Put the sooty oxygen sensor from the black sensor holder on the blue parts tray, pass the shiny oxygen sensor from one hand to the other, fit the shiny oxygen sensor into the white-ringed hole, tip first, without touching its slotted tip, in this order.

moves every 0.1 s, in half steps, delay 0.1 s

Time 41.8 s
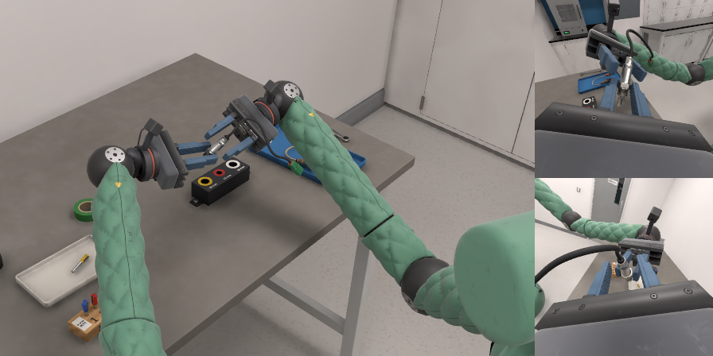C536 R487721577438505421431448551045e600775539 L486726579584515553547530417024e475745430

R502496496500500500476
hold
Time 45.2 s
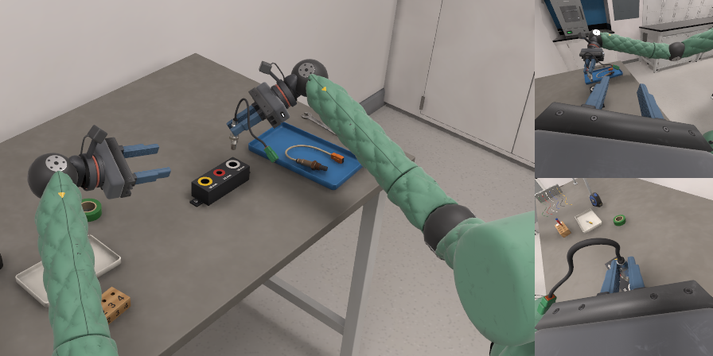C536 R492751636419548466461500592015e611752554 L462722565584515552547530417050e462744420

R501534498
R500512494
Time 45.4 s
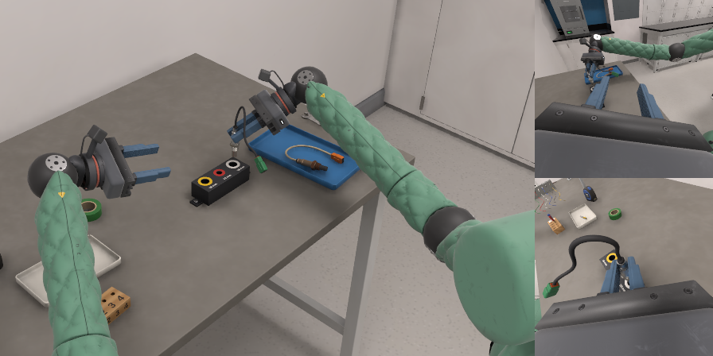C536 R493756637419549467463501593015e611753554 L462722565584515552547530417050e462744420

hold
hold
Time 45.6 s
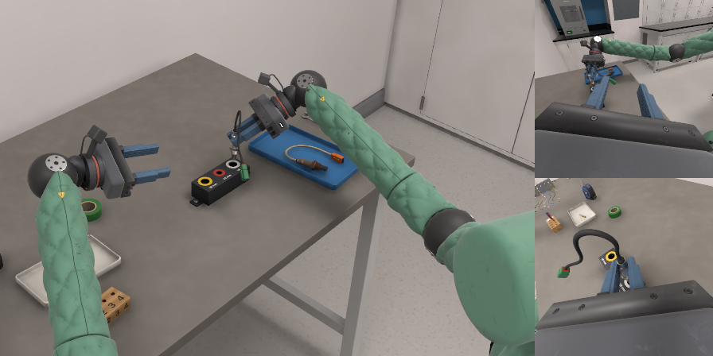C536 R493757637419549467463500593015e611754553 L462722565584515552547530417050e462744420

L502496496
R501496498
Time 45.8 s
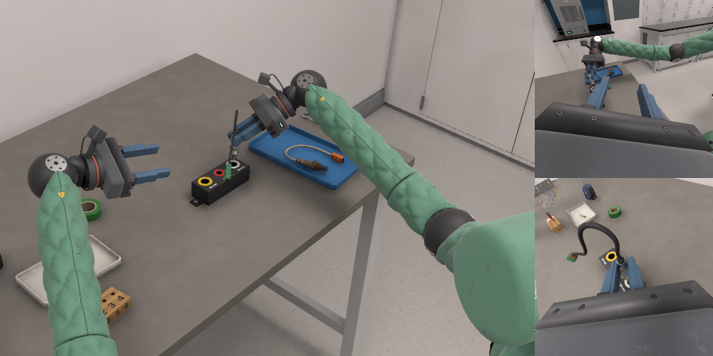C536 R493757637419549467463500593015e611754553 L462722565584515552547530417050e462744420

hold
L503496497
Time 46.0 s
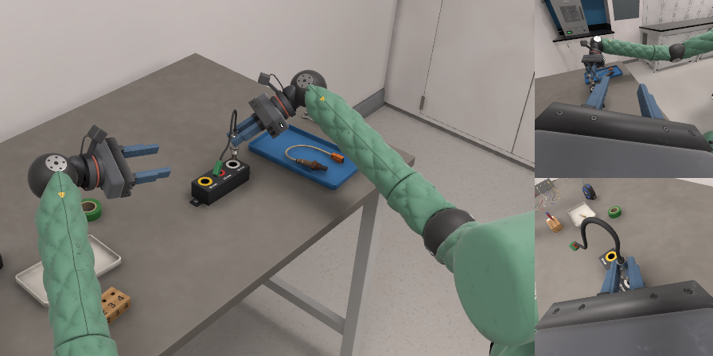C536 R493757637419549467463500593015e611754554 L462722565584515552547530417050e462744420

hold
hold
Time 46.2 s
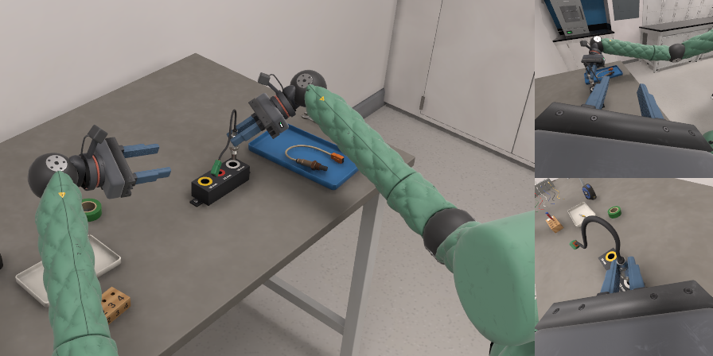C536 R492758637419549467463500593015e611754554 L463722565584515552547530417050e462744420

hold
hold
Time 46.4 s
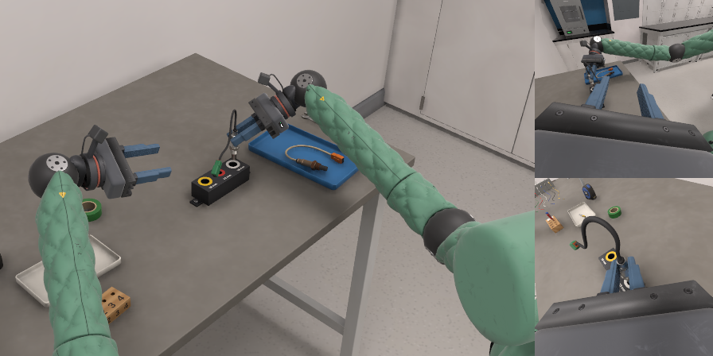C536 R493757637419549467463500593015e611754554 L463722565584515552547530417050e462744420

hold
hold
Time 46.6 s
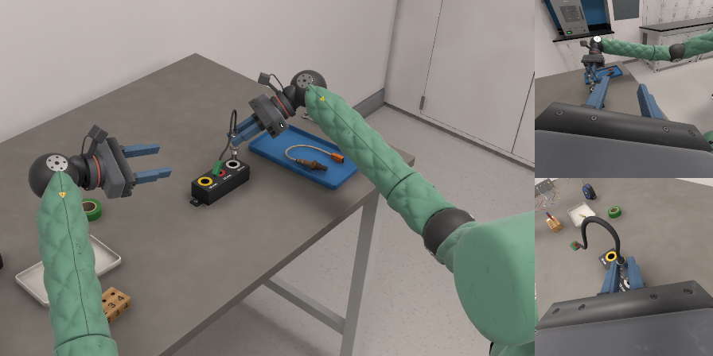C536 R493758637419549467463500593015e611754554 L463722565584515552547530417050e462744420

hold
hold
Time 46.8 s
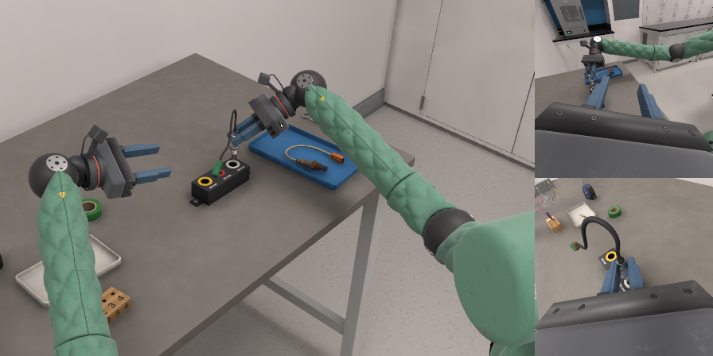C536 R493758637419549467463500593015e611754554 L463722565584515552547530417050e462744420

hold
R501504498
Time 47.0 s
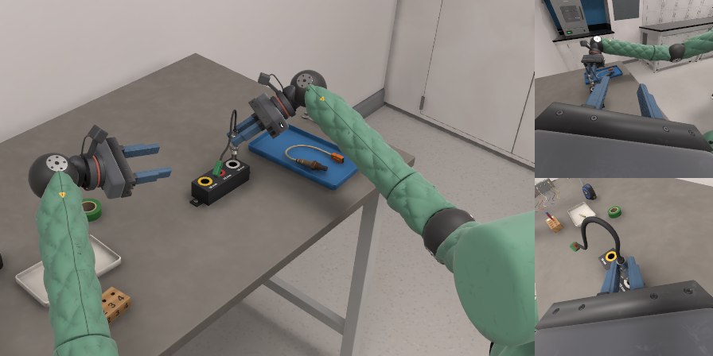C536 R493758637419549467463500593015e611754554 L463722565584515552547530417050e462744420

R498514499
R498518499
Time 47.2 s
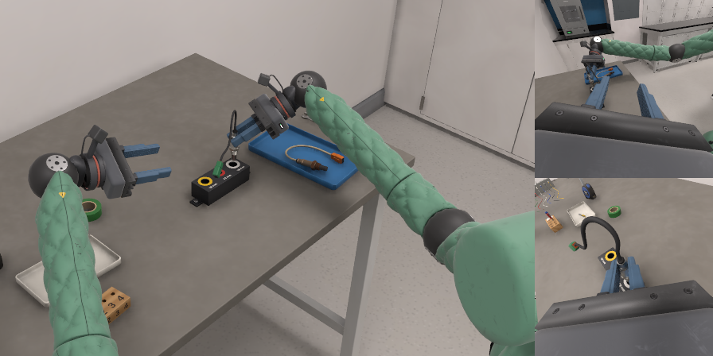C536 R492759637419549467462500593015e611754553 L463722565584515552547530417050e462744420

R501518498
R503518497
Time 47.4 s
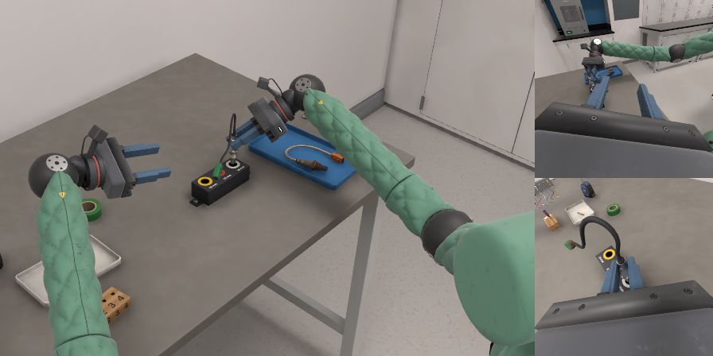C536 R492761637419549467463500593015e610754553 L463722565584515552547530417050e462744420

R502518496
R502518496
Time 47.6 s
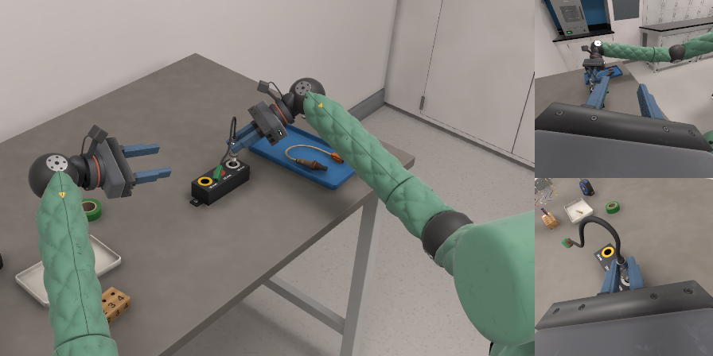C536 R492764637419549467463500593015e610755553 L463722565584515552547530417050e462744420

R501516498
R502516501
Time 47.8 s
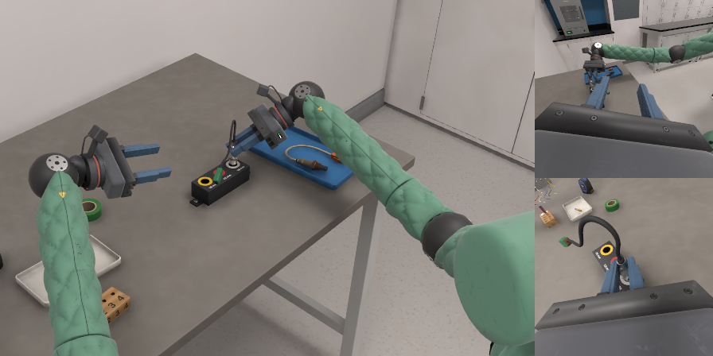C536 R492766637419549467462500593015e610756552 L463722565584515552547530417050e462744420

R502514501
hold
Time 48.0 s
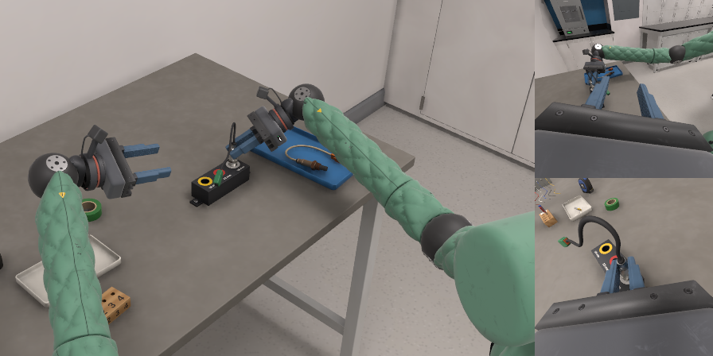C536 R492768637419549467462501593015e610756552 L463722564584515552547530417050e462744420

R504500502
hold
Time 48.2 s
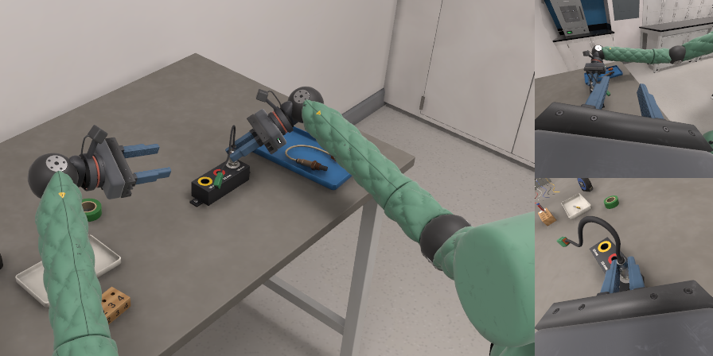C536 R492769637420549467462501593015e609757552 L463722565584515552547530417050e463744420

hold
hold
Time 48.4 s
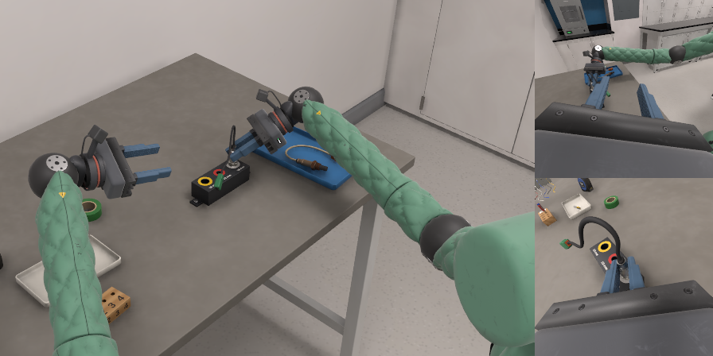C536 R492769637419549467462501593015e609756552 L463722565584515552547530417050e463744421

hold
hold
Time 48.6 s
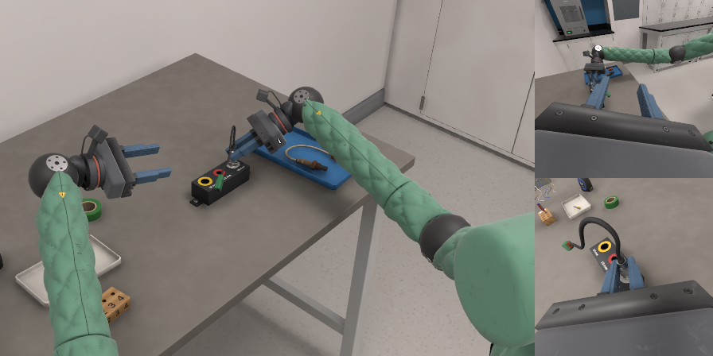C536 R492769637419549467462501593015e609756552 L463722565584515552547530417050e463744421

hold
hold
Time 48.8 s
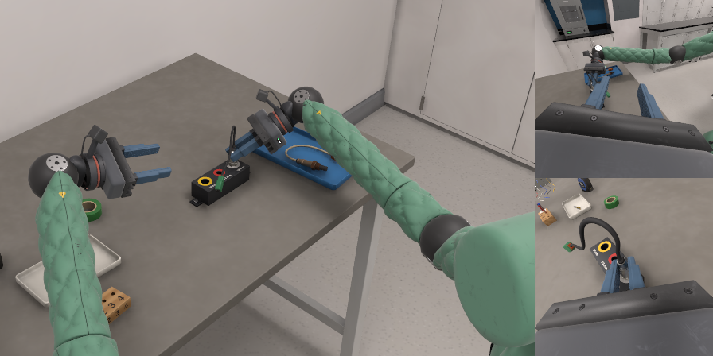C536 R492769637419549467462501593015e609756552 L463722565584515552547530417050e463744421

hold
hold
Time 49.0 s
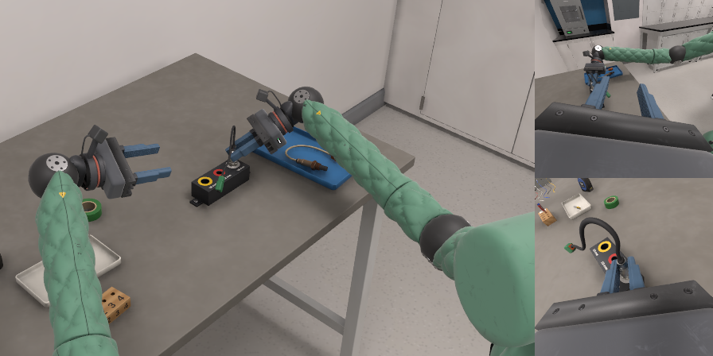C536 R492769637419549466462501593015e609756552 L463722565584515552547530417050e463744421

hold
hold
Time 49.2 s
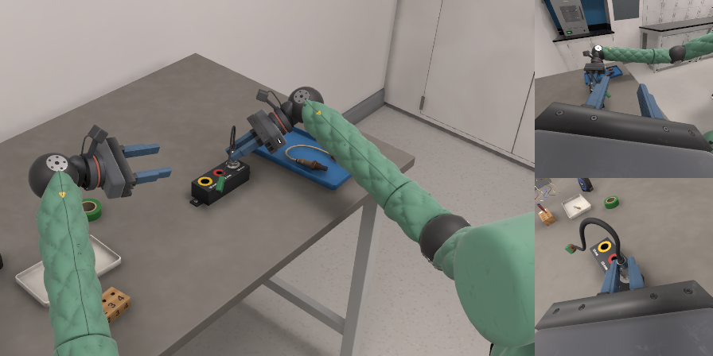C536 R492769637419549466462501593015e609756552 L463722565584515552547530417050e463744421

hold
hold
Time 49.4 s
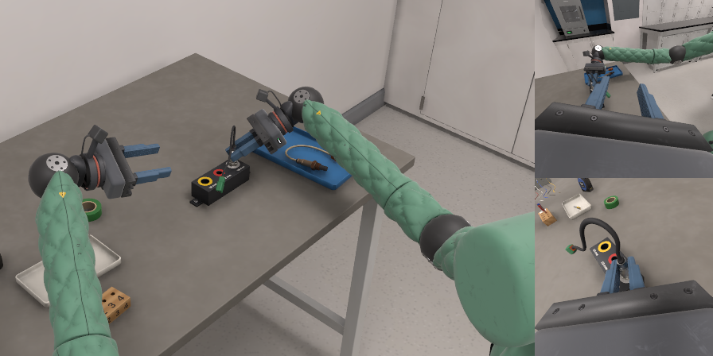C536 R492769637419549466462501593015e609756552 L463722565584515552547530417050e463744421

hold
hold
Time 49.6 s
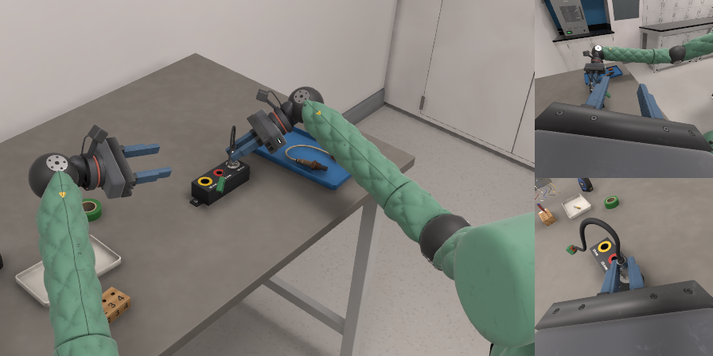C536 R492769637419549466462501593015e609756552 L463722565584515552547530417050e463744421

hold
hold
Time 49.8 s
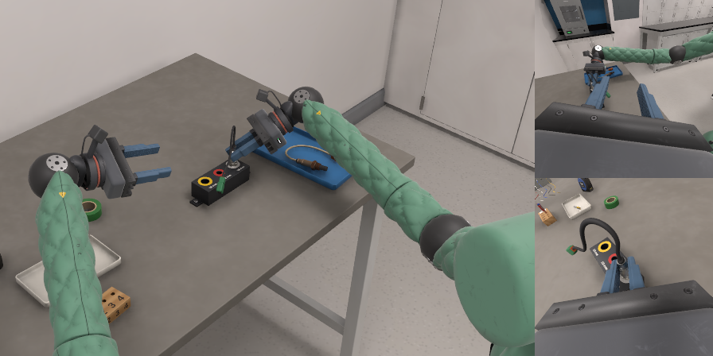C536 R492769637419549466462501593015e609756552 L463722565584515552547530417050e463744421

hold
R504494502503502499512
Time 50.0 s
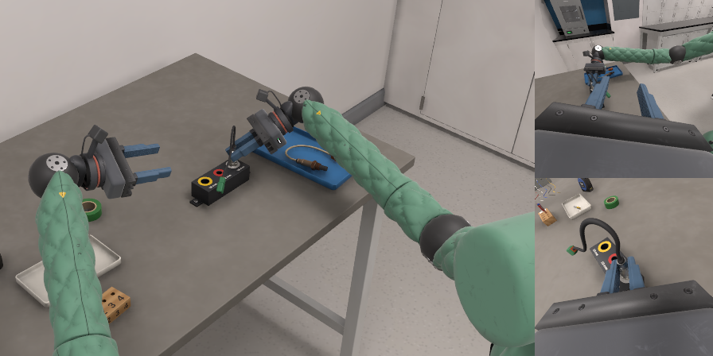C536 R492769637419549466462501593015e609756552 L463722565584515552547530417050e463744421

R504492502
R504490502
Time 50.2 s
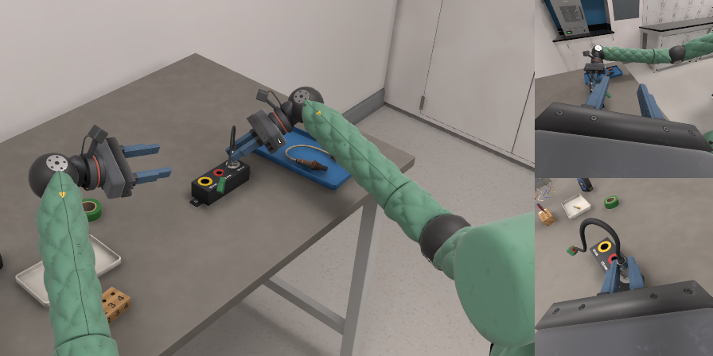C536 R492769637419549467462501593016e609757552 L463722565584515552547530417050e463744421

R504488500
R511486500
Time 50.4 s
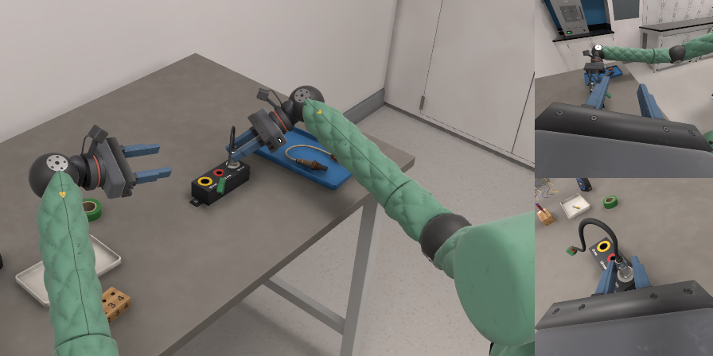C536 R492768638419549467463501593027e610756552 L463722565584515552547530417050e463744421

R520482504 L500494494
R529478508
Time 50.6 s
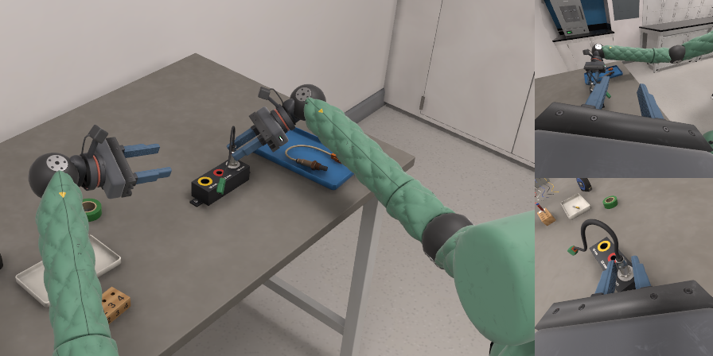C536 R494767639419550468463500593027e610756552 L463722565584515552547530417050e463744420

R536474508
R550466514
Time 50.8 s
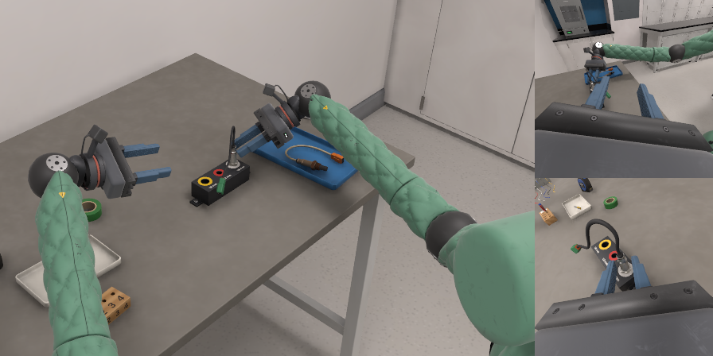C536 R497765640419550468463500593027e612755553 L463722565584515552547530417050e462744420

R562458522500500500533
R574446526e505470515
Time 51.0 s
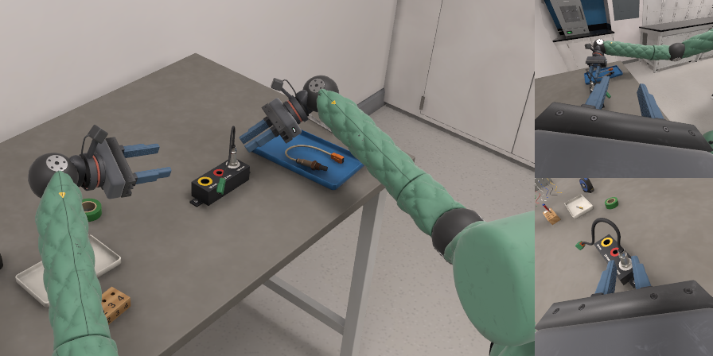C536 R502762642419550468463500593027e615754554 L463722565584515552547530417050e462744420

R578438526
R571436523
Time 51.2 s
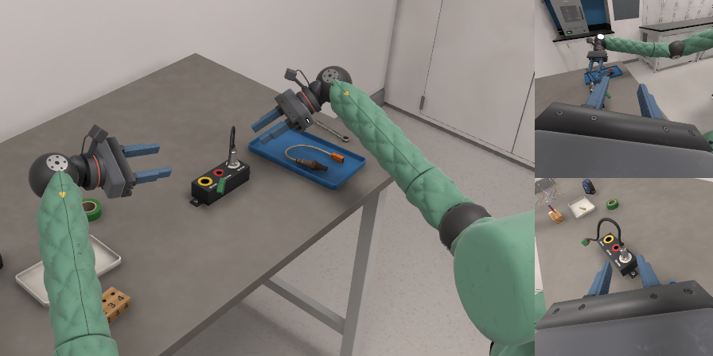C536 R510756645419550468463500593055e619751555 L463722565584515552547530417050e462744420

R562436522
R544450514
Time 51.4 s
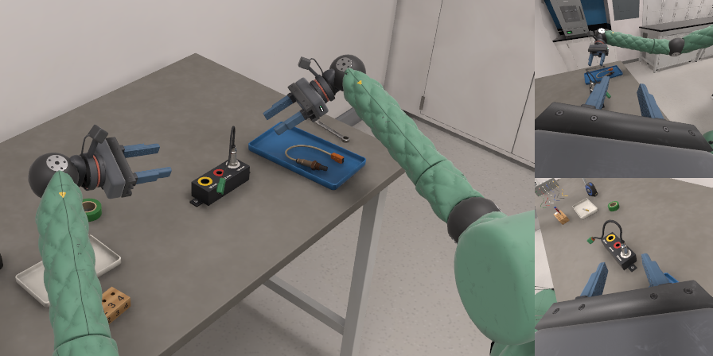C536 R517750648419550468463500593060e623748556 L463722565584515552547530417050e462744420

R531464509
R515482500
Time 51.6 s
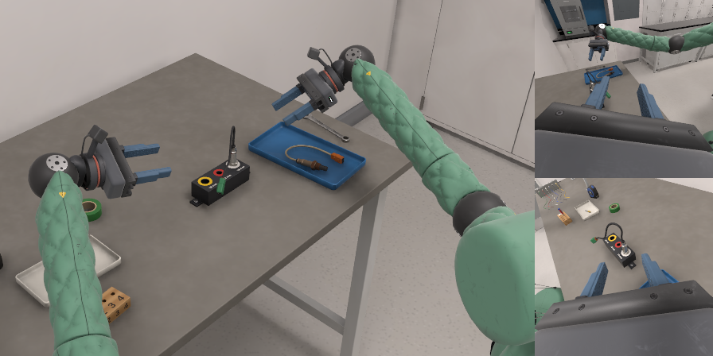C536 R521745650419550468463500593060e625745558 L463722565584515552547530417050e462744420

R505492498 L500496496
hold
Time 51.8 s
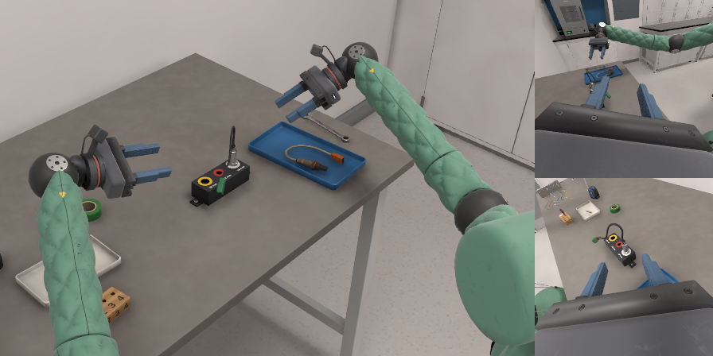C536 R522744650419550467463500593060e626744558 L463722565584515552547530417050e463744420

hold
hold
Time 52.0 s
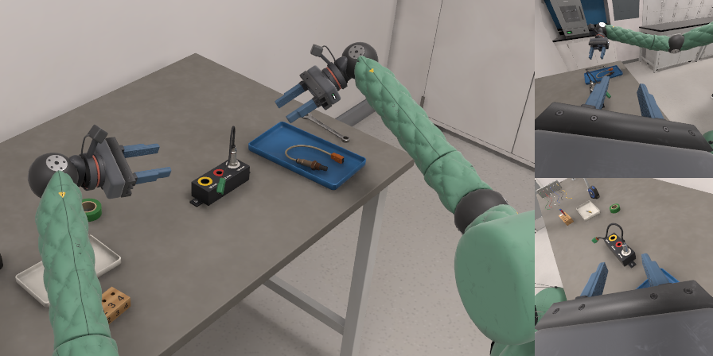C536 R522745650419550467463500593060e626744558 L463722565584515552547530417050e462744420

R502496496 L502496496
hold
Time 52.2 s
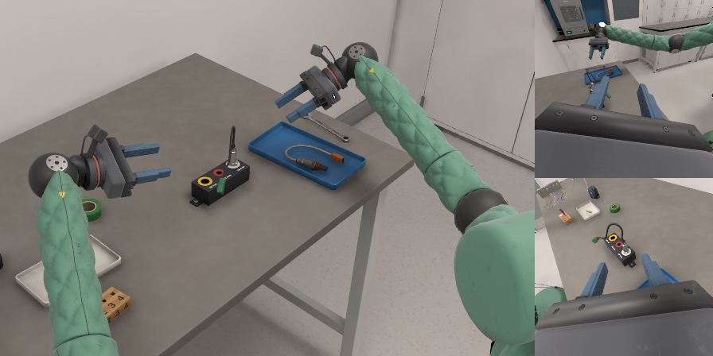C536 R522745650419550467463500593060e626744558 L463722565584515552547530417050e462744420

hold
hold
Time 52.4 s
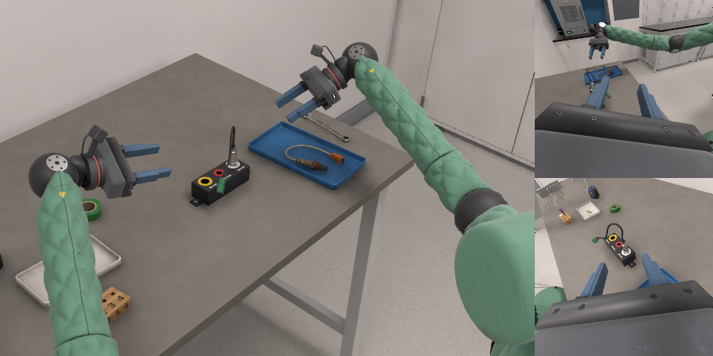C536 R522745650419550467463500593060e626744558 L463722565584515552547530417050e462744420

done
